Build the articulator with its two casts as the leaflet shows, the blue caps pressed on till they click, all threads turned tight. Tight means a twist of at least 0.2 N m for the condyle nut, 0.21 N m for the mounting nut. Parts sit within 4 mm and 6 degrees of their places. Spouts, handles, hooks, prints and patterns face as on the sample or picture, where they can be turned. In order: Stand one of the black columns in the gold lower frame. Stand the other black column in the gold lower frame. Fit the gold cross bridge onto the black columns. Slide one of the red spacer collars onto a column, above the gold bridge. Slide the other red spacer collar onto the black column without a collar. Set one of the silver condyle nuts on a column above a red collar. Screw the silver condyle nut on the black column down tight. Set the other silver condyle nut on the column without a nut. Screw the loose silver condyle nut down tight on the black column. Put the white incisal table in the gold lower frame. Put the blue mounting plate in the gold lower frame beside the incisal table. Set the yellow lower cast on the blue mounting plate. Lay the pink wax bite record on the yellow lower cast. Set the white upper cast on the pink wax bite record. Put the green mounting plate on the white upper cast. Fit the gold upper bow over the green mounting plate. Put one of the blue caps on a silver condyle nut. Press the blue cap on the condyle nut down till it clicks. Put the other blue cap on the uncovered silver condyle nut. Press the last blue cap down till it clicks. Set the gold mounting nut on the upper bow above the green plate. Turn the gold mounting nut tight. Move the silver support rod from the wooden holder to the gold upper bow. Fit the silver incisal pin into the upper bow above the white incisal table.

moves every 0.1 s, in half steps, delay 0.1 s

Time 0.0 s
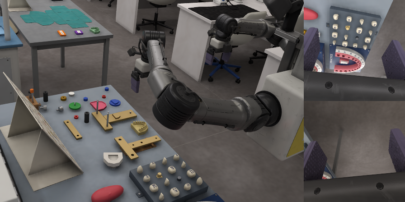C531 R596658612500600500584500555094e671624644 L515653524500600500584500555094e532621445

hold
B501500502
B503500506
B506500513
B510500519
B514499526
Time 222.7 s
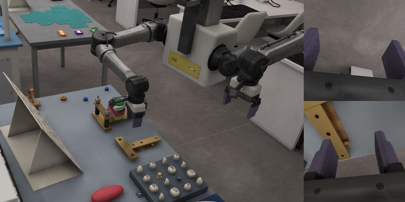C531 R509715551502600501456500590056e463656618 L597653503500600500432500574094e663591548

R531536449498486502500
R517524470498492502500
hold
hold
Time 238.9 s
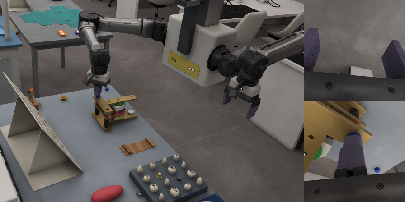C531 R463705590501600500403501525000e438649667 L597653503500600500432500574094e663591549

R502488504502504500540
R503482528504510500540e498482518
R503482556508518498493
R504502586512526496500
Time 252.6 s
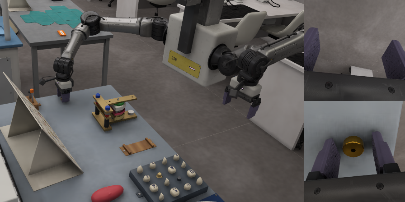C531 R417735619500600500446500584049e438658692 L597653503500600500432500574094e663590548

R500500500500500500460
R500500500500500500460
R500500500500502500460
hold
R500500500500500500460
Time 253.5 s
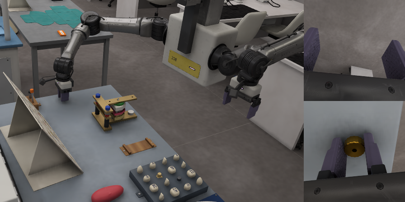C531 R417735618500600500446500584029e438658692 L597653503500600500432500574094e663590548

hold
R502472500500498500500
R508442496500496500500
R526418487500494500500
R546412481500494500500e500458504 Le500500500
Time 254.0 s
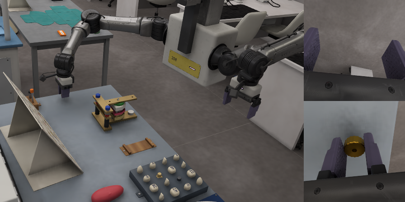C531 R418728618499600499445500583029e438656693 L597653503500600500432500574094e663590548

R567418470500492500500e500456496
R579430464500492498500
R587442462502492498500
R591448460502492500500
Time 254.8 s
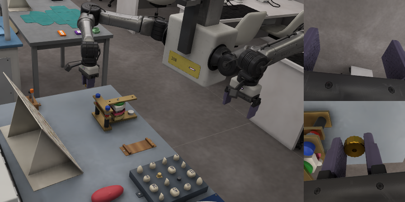C531 R452703603500600500436500577029e437644684 L597653503500600500432500574094e663591548

R601478454500492500500e506478430
R601484456500492498500
R601490456500492498500
R599500458500492500500
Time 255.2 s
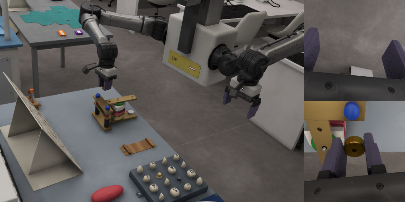C531 R473699594500600500431500573029e439639669 L597653503500600500432500574094e663590548

R575512466500494500500
R550520479
R522516491498498498500
R508506498
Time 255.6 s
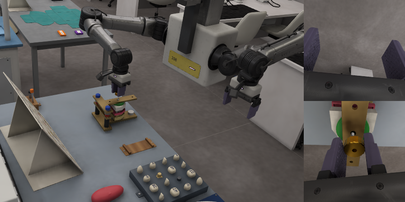C531 R487701588500600500429500570029e442640655 L597653503500600500432500574094e663590548

hold
hold
R498510500
R498522500
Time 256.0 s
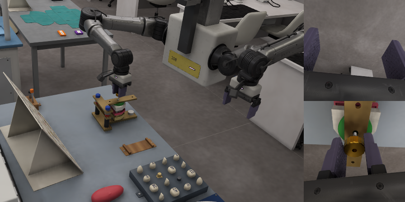C531 R487702588500600499429501570029e442641655 L597653503500600500432500574094e663590548

R498528500
R500524500
hold
R500504500
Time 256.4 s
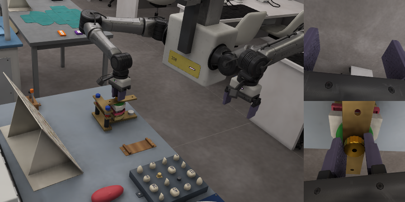C531 R487707588500600499429500570029e442644654 L597653503500600500432500574094e663590548

Re502490498
hold
hold
R500504500
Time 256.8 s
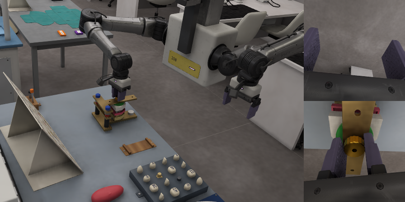C531 R487707588500600499429500570029e442642654 L597653503500600500432500574094e663591548

R500508500500506500500
R500508500500532500500
R500508500500564500500
R500508500500590500500
R500508500500604500500
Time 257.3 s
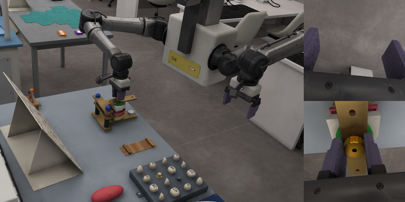C531 R487707588500600500445500584029e442643654 L597653503500600500432500574094e663591548

R500508500500612500500
R500508500500612500500e502502496
R500508500498612500500
R500508500498612500500
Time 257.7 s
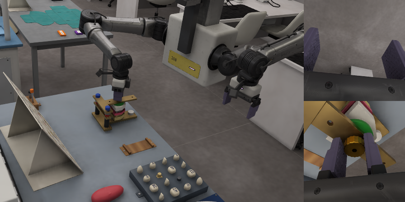C531 R487707588500600500517500598029e442643654 L597653503500600500432500574094e663591548

R502508500498612500500
R500508500500612500500e502504496
R500508500500612500500e502502496
R500508500498612500500e500502500
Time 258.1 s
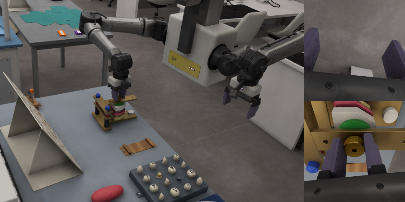C531 R487707588499600500582500557029e442644654 L597653503500600500432500574094e663591548

R500508500498612500500e500504500
R500508500498612500500e500504500
R500508500500612500500e502506496
R500508500500612500500e502506496
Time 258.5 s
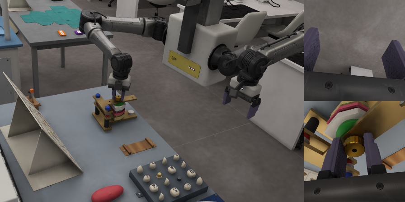C531 R487707588500600500598500482029e442643654 L597653503500600500432500574094e663591548

R500508500500612500500e500508498
R500508500500612500500e500508498
R500508500500612500500e498504502
R498508500500612500500e500504500
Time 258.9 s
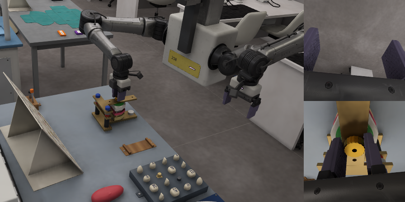C531 R487707588500600500557500418029e442644654 L597653503500600500432500574094e663590548

R498508500498612500500e498504504
R500508500498610500500e500504500
R500508500498602500500e500502500
R498508500500586498500
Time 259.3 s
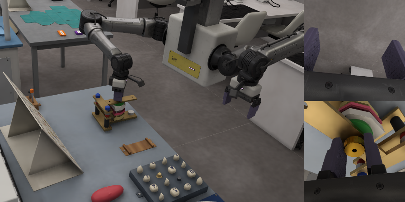C531 R487707588500600500483500401029e442644654 L597653503500600500432500574094e663591548

R498508500500552498500
R500508502500522500500
hold
hold
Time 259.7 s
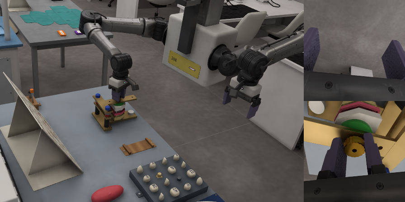C531 R487707588500600500446500416029e442644654 L597653503500600500432500574094e663591548

R498508502500500500510
R498508502500500500509
hold
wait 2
R500504500
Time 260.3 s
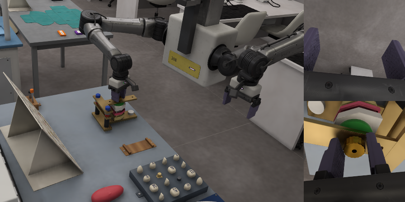C531 R487708588500600500445500416038e442644654 L597653503500600500432500574094e663591548

R500500498498494500500
R500500498500466500500
R500500500500434500500
R502498500500408500500
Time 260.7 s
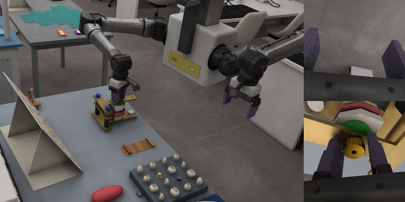C531 R487708588500600500459500409038e442645654 L597653503500600500432500574094e663591548

R500498500500394500500e500494500
R500500500500386500500
R500500500500386502500
R500500500500386502500
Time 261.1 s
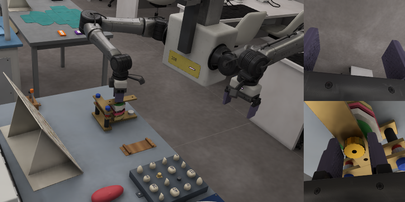C531 R487708588500600500532500405038e442644654 L597653503500600500432500574094e663590548

R500498500500384500500e500496500
R500498500500386500500
R500498500500386500500
R500500500500386500500
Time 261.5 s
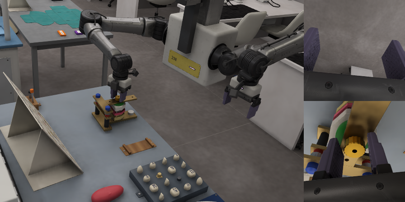C531 R487707588500600500591500458038e442644654 L597653503500600500432500574094e663590548

R500500500500386500500e502496498
R500500500500386500500
R500498500500384500500
R500498500500384500500
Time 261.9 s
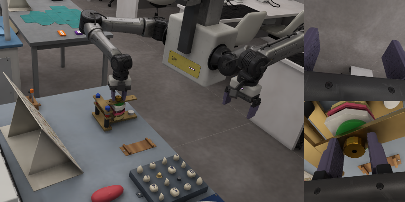C531 R487707588500600500593500538038e442644654 L597653503500600500432500574094e663591548

R500500500500386500500e500496500
R500500500500386500500
R500498500500386500500
R500500500500386500500
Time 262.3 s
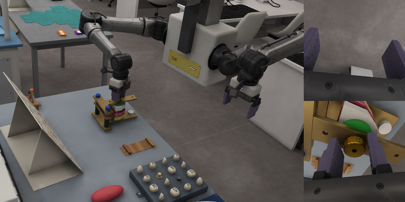C531 R487707588500600500536500593038e442643654 L597653503500600500432500574094e663590548

R500500500500386500500e500496500
R500500500500386502500
R500498500500386502500
R500500500500384500500
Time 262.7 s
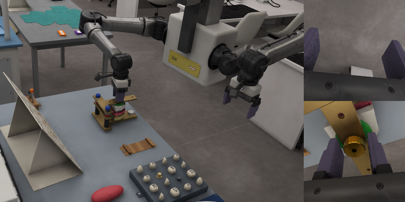C531 R487707588499600500448500585038e442643654 L597653503500600500432500574094e663590548

R500498500500386500500
R500498500500386500500e502496498
R500500500500388500500
R500500500500396500500
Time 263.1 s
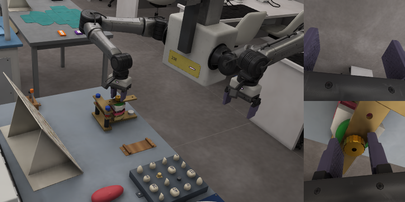C531 R487707588500600500405500531038e442644654 L597653503500600500432500574094e663590548

R500498500500412500500
R500498500500446500500
hold
hold
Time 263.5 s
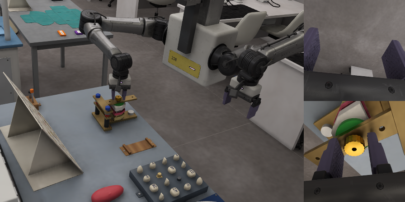C531 R487706588500600500402500480038e442644654 L597653503500600500432500574094e663590548

hold
R500502500500500500462
hold
hold
hold
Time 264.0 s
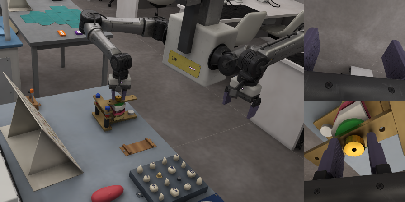C531 R487707588500600500402500480032e442644654 L597653503500600500432500574094e663590548

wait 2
R500502500
R500506500
R500508500500518500500
R500508500500550500500e502500496
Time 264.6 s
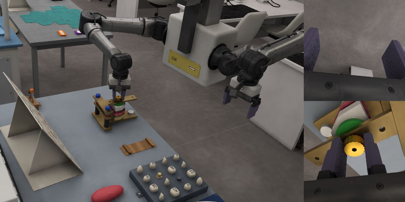C531 R487707588500600500402500480029e442644654 L597653503500600500432500574094e663590548

R500508500500582500500e500496500
R500508500500602500500
R500508502500612500500
R500508500500616500500
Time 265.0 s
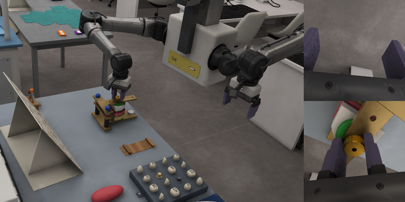C531 R487707588500600500408500538029e442643654 L597653503500600500432500574094e663591548

R500508500500618500500
R500508500500616500500e500502498
R500508502500616500500
R500508500500616500500
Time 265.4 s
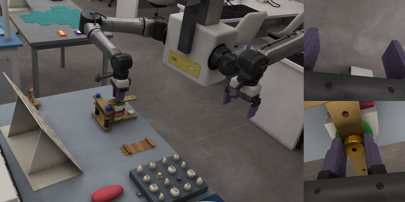C531 R487707588499600500465500594029e442644654 L597653503500600500432500574094e663590548

R500508500498616500500e500504500
R500508500498616500500e500502500
R500508502498616498500e500502502
R500508500498616498500
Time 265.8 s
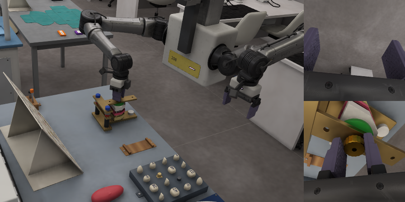C531 R487707588499600500544500590029e442644653 L597653503500600500432500574094e663590548

R500508502500616500500
R500508502500616500500
R500508502500616500500
R500508502500616500500e500500500
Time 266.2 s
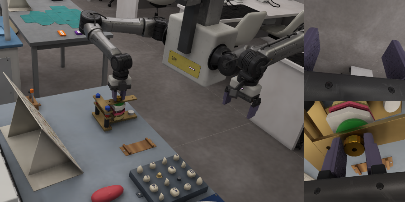C531 R487707588500600500595500530029e442644654 L597653503500600500432500574094e663590548

R500508502500616500500
R500508502500616500500
R500508502500616500500
R500508502500616500500
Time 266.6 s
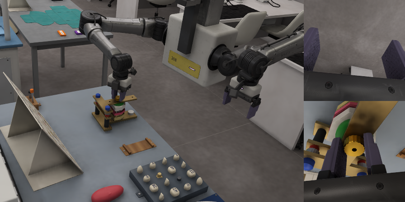C531 R487707588500600500587500451029e442644654 L597653503500600500432500574094e663591548

R500508502500616500500e502502496
R500508502500616500500e502500496
R500508500500616498500e500500500
R500508500500616498500
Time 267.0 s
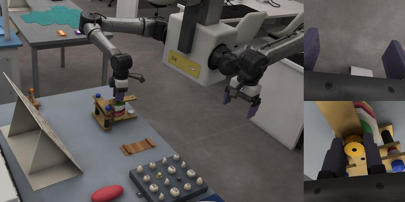C531 R487707588499600500524500403029e442644654 L597653503500600500432500574094e663590548

R500508502500610500500
R502508502500598500500
R500508500500572500500
R500508500498538500500
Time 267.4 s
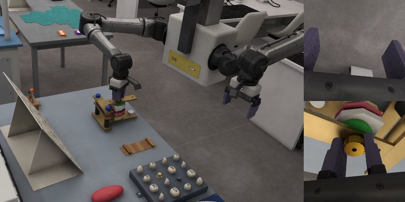C531 R487707588500600500453500411029e442645654 L597653503500600500432500574094e663591548

hold
hold
R500508500500500500500
hold
hold
R500508502500500500510
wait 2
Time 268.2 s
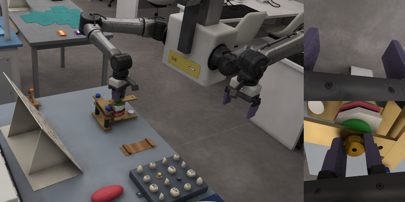C531 R487707588500600500445500416029e442645654 L597653503500600500432500574094e663590548

hold
hold
R500500498
R500500498500482500500
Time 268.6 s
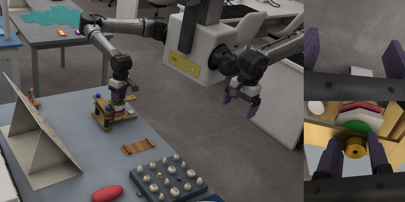C531 R487708588500600500445500416039e442646654 L597653503500600500432500574094e663591548

R500500500500450500500
R500500500500418500500e500494500
R500498500500398500500
R500498500500388500500
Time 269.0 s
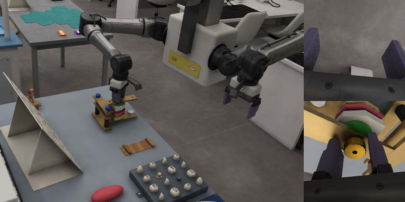C531 R487708588500600500483500401039e442645654 L597653503500600500432500574094e663590548

R500500500500386500500
R500500500500386500500e500496500
R500500500498386500500
R500498500498386500500
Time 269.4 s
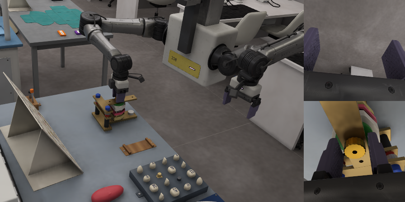C531 R487708588500600500551500414039e442645654 L597653503500600500432500574094e663590548

R500500500500386500500
R500500500500386502500e500494500
R500500500500386502500
R500498500500386500500
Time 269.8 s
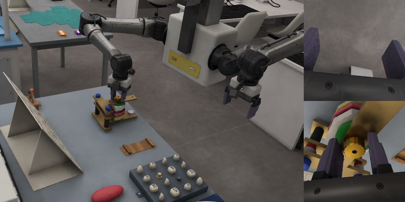C531 R487708588500600500598500478039e442645654 L597653503500600500432500574094e663591548

R500498500500384500500e500498500
R500500500500384500500
R500500500500386500500
R500502500500386500500
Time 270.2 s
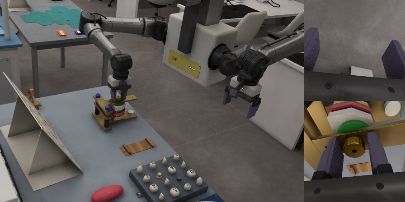C531 R487707588500600500583501556039e442644654 L597653503500600500432500574094e663590548

R500500500500386500500e502494498
R500500500500384502500
R500498500500386502500
R500498500500386500500
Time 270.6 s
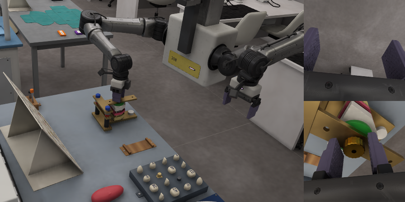C531 R487708588499600500506500600039e442644654 L597653503500600500432500574094e663591548

R500498500500386500500e502496498
R500500500500384500500
R500500500500386500500
R500500500500386500500
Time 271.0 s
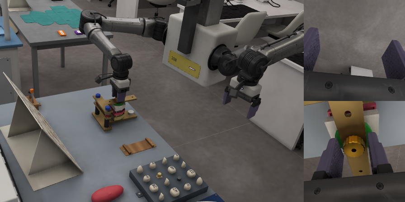C531 R487707588500600499439500580039e442644654 L597653503500600500432500574094e663591548

R500498500500386502500e500494500
R500498500500392502500
R500498500500402500500
R500500500500428500500
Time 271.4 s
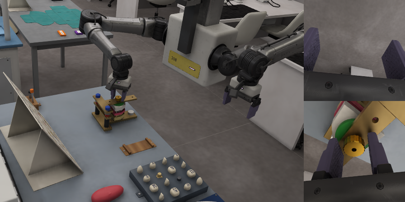C531 R487707588500600499400500503039e442644654 L597653503500600500432500574094e663591548

R500500500500466500500
hold
R500500500500500500500
hold
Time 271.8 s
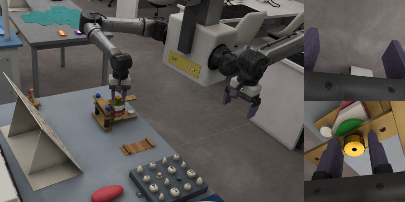C531 R487707588500600499402500480039e442644654 L597653503500600500432500574094e663591548

R500500500500500500461
hold
hold
hold
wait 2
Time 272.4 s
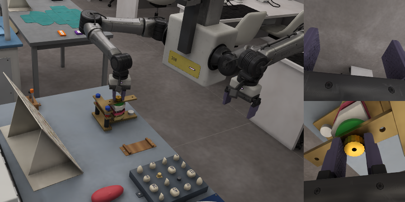C531 R487707588500600499402500480029e442644654 L597653503500600500432500574094e663591548

R500504500
R500508500
R500510500500518500500
R500510500500550500500
R500510500500582500500e502500496
R500510500500602500500
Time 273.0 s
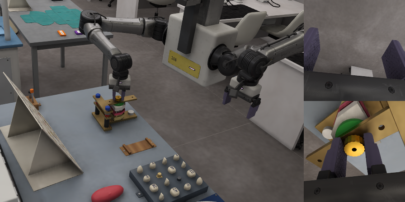C531 R487707588500600499400500495029e442644654 L597653503500600500432500574094e663591548

R500510500500612500500
R500510502500616500500
R500510502500616500500
R500510500500616498500e502504496
